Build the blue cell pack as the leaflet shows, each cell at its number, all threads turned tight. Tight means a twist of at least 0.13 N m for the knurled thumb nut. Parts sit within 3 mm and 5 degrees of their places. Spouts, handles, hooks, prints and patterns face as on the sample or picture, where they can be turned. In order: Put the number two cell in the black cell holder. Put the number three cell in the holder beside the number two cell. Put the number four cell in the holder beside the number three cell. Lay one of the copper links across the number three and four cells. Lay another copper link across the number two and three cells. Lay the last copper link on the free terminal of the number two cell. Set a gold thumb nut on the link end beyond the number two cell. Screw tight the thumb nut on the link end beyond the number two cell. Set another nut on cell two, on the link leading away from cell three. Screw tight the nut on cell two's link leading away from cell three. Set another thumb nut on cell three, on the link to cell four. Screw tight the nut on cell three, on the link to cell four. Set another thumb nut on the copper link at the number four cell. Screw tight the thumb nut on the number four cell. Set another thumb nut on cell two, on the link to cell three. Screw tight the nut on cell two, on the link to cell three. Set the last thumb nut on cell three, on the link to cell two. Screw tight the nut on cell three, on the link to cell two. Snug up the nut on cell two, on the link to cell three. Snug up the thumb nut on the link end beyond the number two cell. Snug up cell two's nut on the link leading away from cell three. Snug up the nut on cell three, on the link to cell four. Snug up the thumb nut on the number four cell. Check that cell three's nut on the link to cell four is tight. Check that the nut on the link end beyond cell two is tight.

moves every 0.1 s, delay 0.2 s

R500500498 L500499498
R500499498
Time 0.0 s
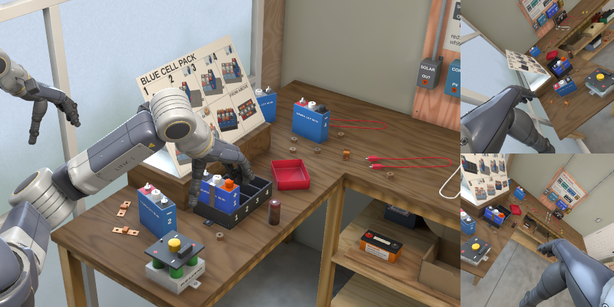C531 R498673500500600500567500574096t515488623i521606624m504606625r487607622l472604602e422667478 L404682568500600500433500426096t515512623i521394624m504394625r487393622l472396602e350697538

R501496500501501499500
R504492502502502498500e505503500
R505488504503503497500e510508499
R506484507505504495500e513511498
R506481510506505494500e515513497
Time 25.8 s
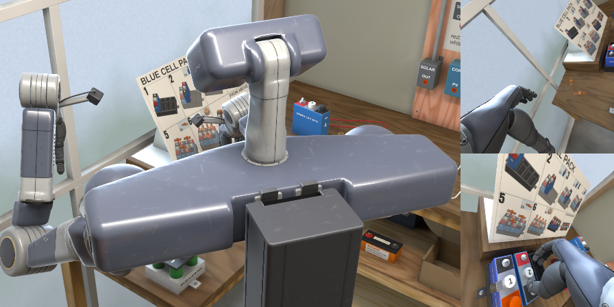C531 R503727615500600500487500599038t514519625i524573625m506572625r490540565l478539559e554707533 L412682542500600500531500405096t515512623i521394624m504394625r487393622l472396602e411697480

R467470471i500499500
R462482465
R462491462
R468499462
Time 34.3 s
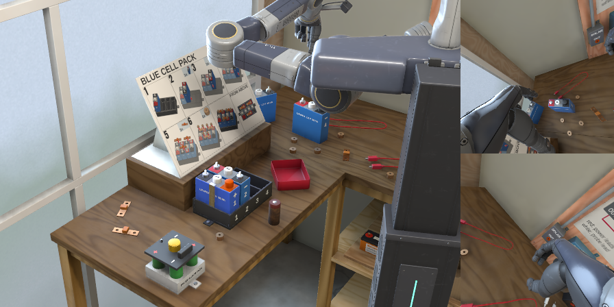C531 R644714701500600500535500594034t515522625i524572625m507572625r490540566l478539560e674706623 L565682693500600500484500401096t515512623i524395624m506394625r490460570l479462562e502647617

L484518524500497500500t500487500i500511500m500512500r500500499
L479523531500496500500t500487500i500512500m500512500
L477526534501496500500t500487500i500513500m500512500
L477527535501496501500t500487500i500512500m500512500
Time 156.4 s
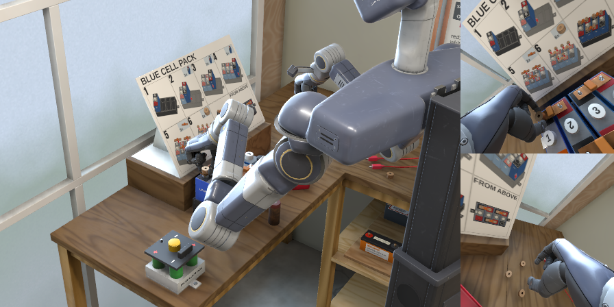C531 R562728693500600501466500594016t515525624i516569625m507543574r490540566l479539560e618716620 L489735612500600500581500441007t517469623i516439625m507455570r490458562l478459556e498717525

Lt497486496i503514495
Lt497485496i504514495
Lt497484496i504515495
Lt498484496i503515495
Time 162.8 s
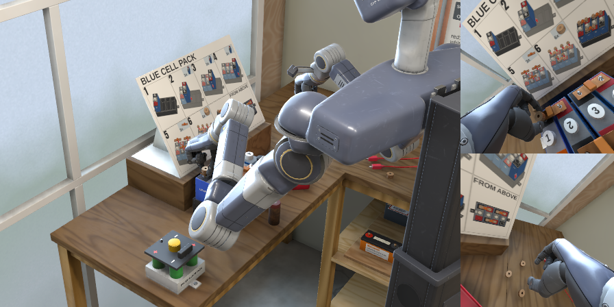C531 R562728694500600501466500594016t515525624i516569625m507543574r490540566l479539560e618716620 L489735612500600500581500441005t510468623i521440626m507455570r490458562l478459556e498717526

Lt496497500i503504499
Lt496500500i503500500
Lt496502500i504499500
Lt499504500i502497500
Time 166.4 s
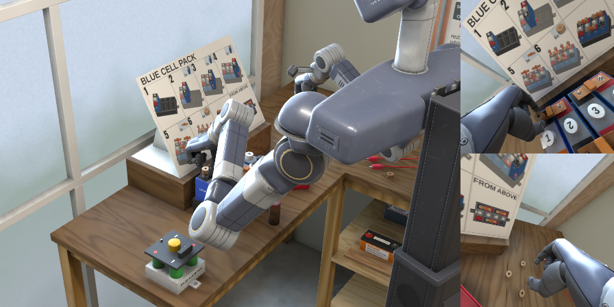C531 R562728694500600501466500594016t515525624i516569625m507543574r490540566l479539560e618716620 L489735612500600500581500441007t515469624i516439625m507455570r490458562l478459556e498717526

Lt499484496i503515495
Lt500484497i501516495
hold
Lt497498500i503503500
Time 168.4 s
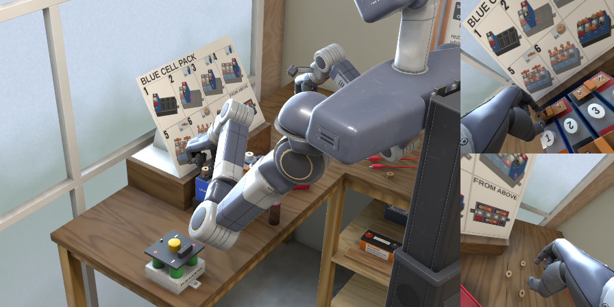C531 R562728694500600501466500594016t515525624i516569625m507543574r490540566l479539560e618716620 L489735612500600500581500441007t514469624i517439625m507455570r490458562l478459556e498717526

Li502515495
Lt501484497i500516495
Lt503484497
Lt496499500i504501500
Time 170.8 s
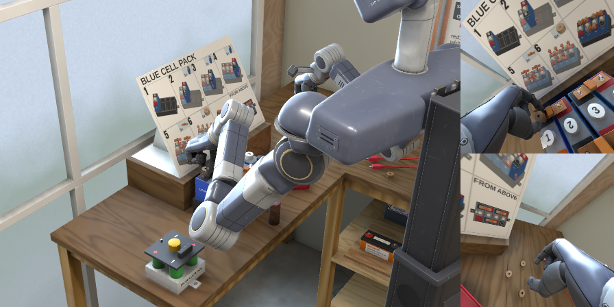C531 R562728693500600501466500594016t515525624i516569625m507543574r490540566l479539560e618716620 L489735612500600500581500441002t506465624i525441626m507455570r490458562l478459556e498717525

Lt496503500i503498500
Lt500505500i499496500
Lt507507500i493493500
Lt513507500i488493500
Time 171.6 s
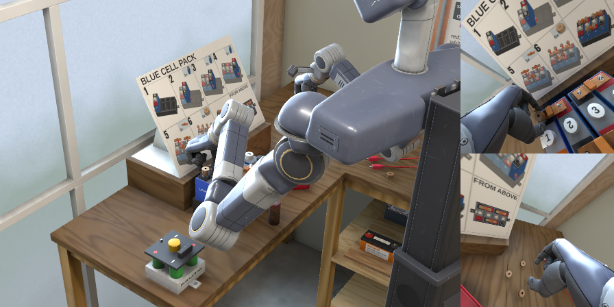C531 R562728693500600501466500594016t515525624i516569625m507543574r490540566l479539560e618716620 L489735612500600500581500441013t515473624i517435625m507455570r490458562l478459556e498717525

Lt498486497i503515496
hold
Lt497487496i503514495
hold
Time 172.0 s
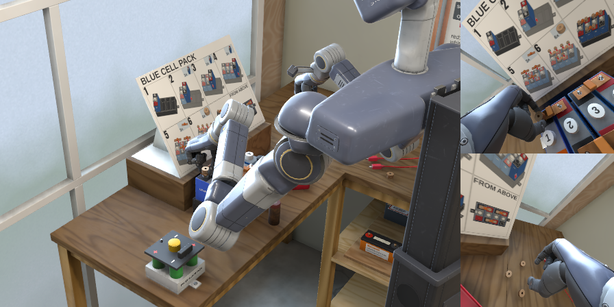C531 R562728693500600501466500594016t515525624i516569625m507543574r490540566l479539560e618716620 L489735612500600500581500441007t516469624i516439625m507455570r490458562l478459556e498717525

Lt497486496i503515495
Lt498485496i504515495
Lt498484496
Lt500484497i502516495
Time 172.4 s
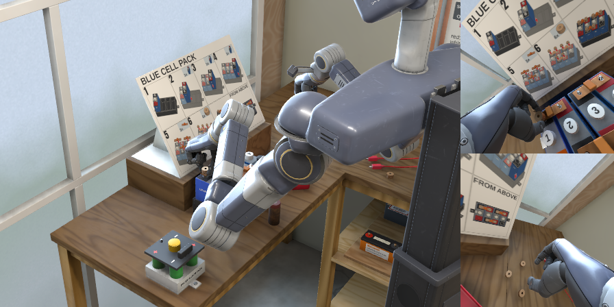C531 R562728694500600500466500594016t515525624i516569625m507543574r490540566l479539560e618716620 L489735612500600500581500441006t512468623i519439625m507455570r490458562l478459556e498717525

Lt502484497
Lt497497500i503504499
Lt496500500i503500500
Lt496502500i504499500
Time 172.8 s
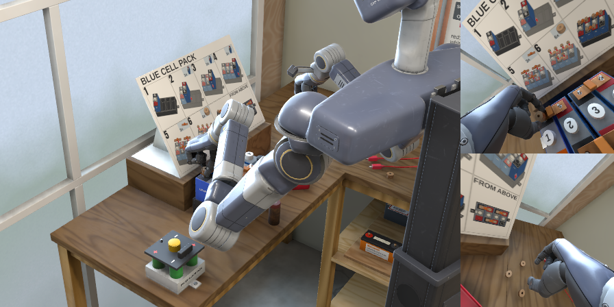C531 R562728693500600501466500594016t515525624i516569625m507543574r490540566l479539560e618716620 L489735612500600500581500441001t505465623i526442625m507455570r490458562l478459556e498717525

Lt498504500i501497500
Lt504506500i496494500
Lt511507500i489493500
Lt515506500i487495500
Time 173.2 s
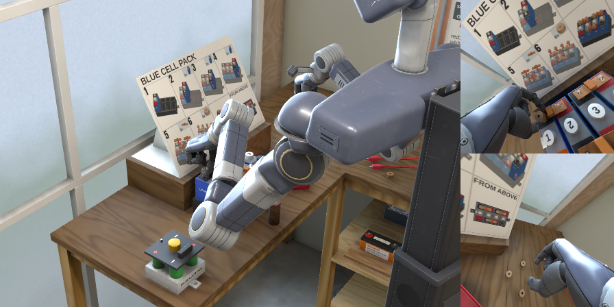C531 R562728693500600501466500594016t515525624i516569625m507543574r490540566l479539560e618716620 L489735612500600500581500441004t502467624i529441625m507455570r490458562l478459556e498717525

Lt511502500i490499500
Lt506494499i497506499
Lt502487497i501513497
Lt500484496i502516496
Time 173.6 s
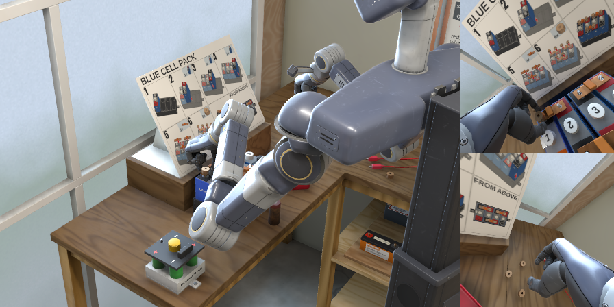C531 R562728694500600501466500594016t515525624i516569625m507543574r490540566l479539560e618716620 L489735612500600500581500441013t516473624i516435625m507455570r490458562l478459556e498717525

Lt497487497
Li502514496
Lt497487496i503514495
Lt497486496i504515495
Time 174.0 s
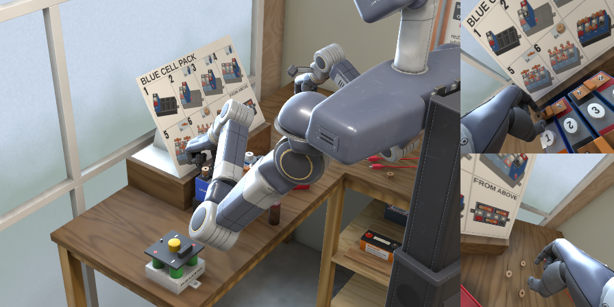C531 R562728694500600501466500594016t515525624i516569625m507543574r490540566l479539560e618716620 L489735612500600500581500441007t516469623i515439625m507455570r490458562l478459556e498717525

Lt497485496i505515495
Lt497484496i504515495
Lt499484497i503516495
L500500499t501484497
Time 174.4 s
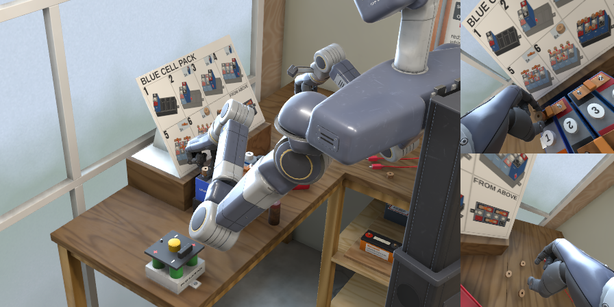C531 R562728694500600501466500594016t515525624i516569625m507543574r490540566l479539560e618716620 L489735612500600500581500441006t511468624i520439626m507455570r490458562l478459556e498717525

Li499516495
Lt497499500i503502500
Lt495502500i504499500
Lt496503500i502497500
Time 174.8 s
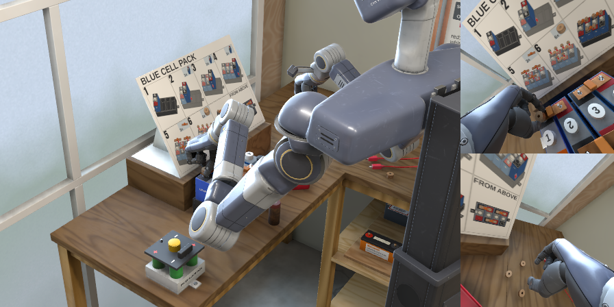C531 R562728693500600501466500594016t515525624i516569625m507543574r490540566l479539560e618716620 L489735612500600500581500441000t505464624i527443625m507455570r490458562l478459556e498717525

Lt501505500i498495500
Lt509507500i492493500
Lt514507500i487493500
Lt513504500i489497500
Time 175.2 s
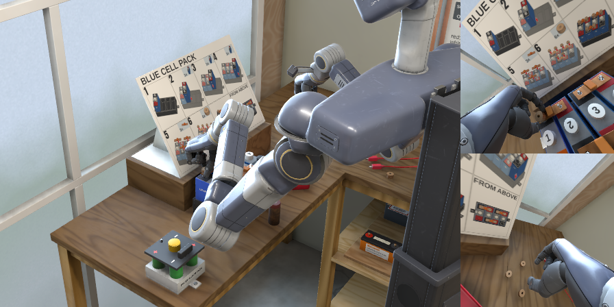C531 R562728693500600501466500594016t515525624i516569625m507543574r490540566l479539560e618716620 L489736612500600500581500441005t502468624i528440625m507455570r490458562l478459556e498717525

Lt508498499i494503499
Lt503490498i499511498
Lt501485496i502515496
Lt497486497i502515496
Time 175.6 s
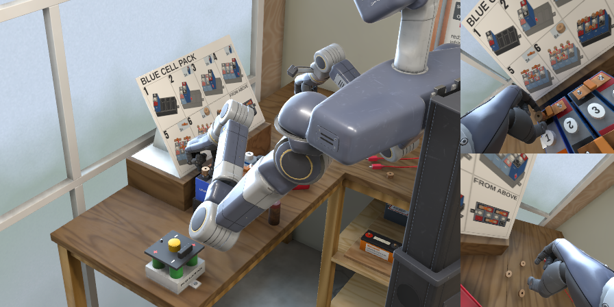C531 R562728693500600501466500594016t515525624i516569625m507543574r490540566l479539560e618716620 L489736612500600500581500441011t517471623i516437625m507455570r490458562l478459556e498717525

hold
Li503514496
Lt498486496i504514495
Lt497486496i504515495
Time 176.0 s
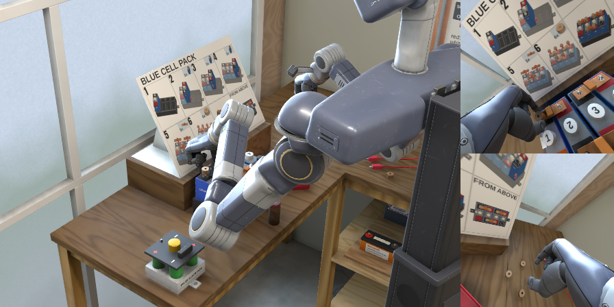C531 R562728694500600501466500594016t515525624i516569625m507543574r490540566l479539560e618716620 L489736612500600500581500441007t515469624i515439625m507455570r490458562l478459556e498717525

Lt498485496i504515495
Lt499484496i503516495
Lt500484497
Lt501484497i499515495
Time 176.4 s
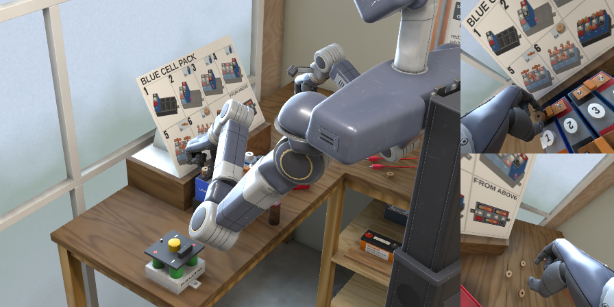C531 R562728693500600501466500594016t515525624i516569625m507543574r490540566l479539560e618716620 L489736612500600500581500441005t510468623i522440626m507455570r490458562l478459556e498717525

Lt496498500i502503499
Lt496501500i504500500
Lt496502500i504499500
Lt500504500i501496500
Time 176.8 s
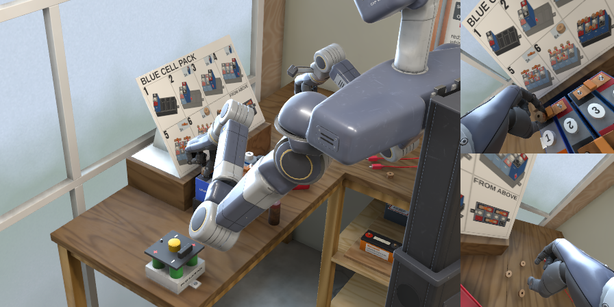C531 R562728694500600501466500594016t515525624i516569625m507543574r490540566l479539560e618716620 L489735612500600500581500441001t504465623i527442625m507455570r490458562l478459556e498717525

Lt506507500i495494500
Lt512507500i488493500
Lt514506500i487495500
Lt510500499i492500499
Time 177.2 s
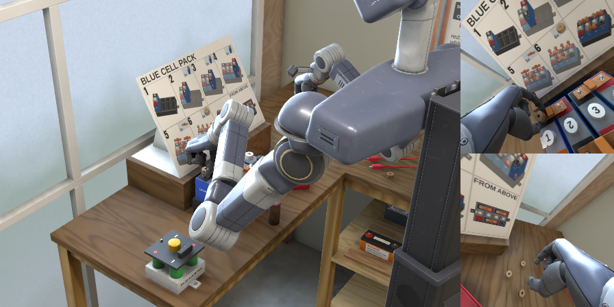C531 R562728693500600501466500594016t515525624i516569625m507543574r490540566l479539560e618716620 L489736612500600500581500441008t505470624i526438625m507455570r490458562l478459556e498717525

Lt505493498i497508498
Lt501486497i501514497
Lt500485497i502515497
Lt497487497
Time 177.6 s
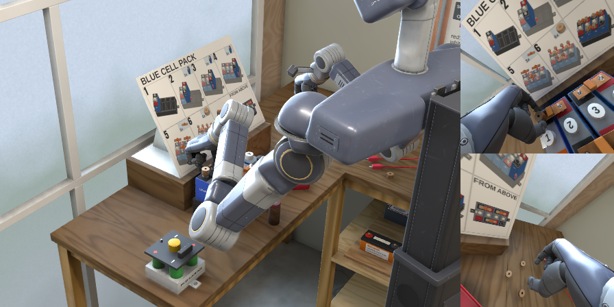C531 R562728693500600501466500594016t515525624i516569625m507543574r490540566l479539560e618716620 L489736612500600500581500441009t517470623i516438625m507455570r490458562l478459556e498717525

Li503514496
Lt497487496i503514495
Lt497486497i504515495
Lt497485497
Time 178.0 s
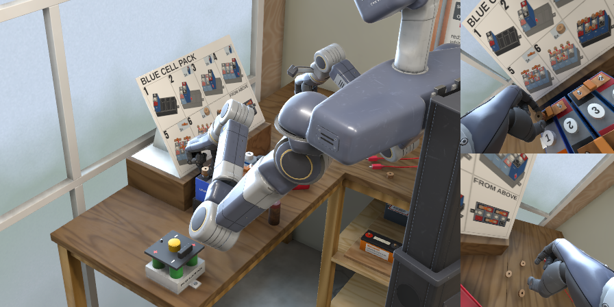C531 R562728694500600501466500594016t515525624i516569625m507543574r490540566l479539560e618716620 L489735612500600500581500441007t515469623i517439626m507455570r490458562l478459556e498717525

Lt498484497i503515495
Lt500484496i502515495
Lt501484496i500516495
hold
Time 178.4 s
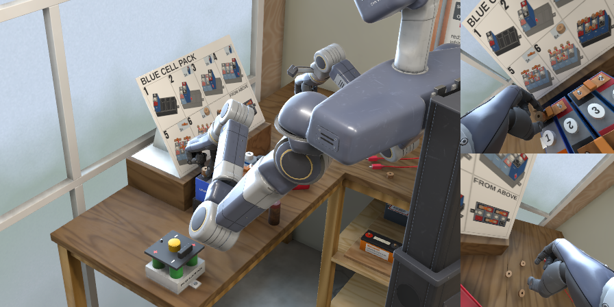C531 R562728693500600501466500594016t515525624i516569625m507543574r490540566l479539560e618716620 L489735612500600500581500441004t508467624i523440626m507455570r490458562l478459556e498717525

Lt496500500i503501500
Lt495502500i505499499
Lt497503500i503497499
Lt503506500i498494500
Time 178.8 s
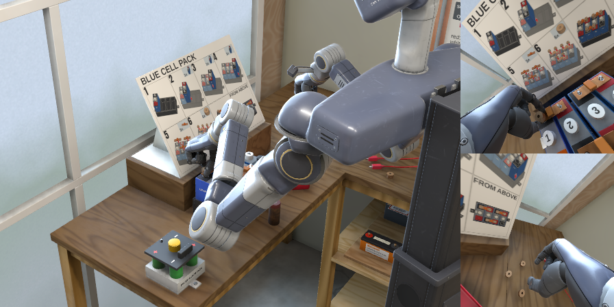C531 R562728694500600501466500594016t515525624i516569625m507543574r490540566l479539560e618716620 L489735612500600500581500441001t503465623i527443626m507455570r490458562l478459556e498717525

Lt510507500i491493500
Lt515506500i487494500
Lt512502500i489498500
Lt507496499i495505499
